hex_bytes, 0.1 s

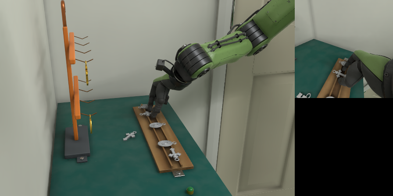R 14 410 853, -34 94 -8, -21 0 98, 14, tips 15 26 124, 15 67 126, 6 43 75, -10 40 66. Camera 438, 0 40 92, 100 0 0

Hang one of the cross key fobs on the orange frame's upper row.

7F080680A800800800D9C800800800800800800800800800800800800
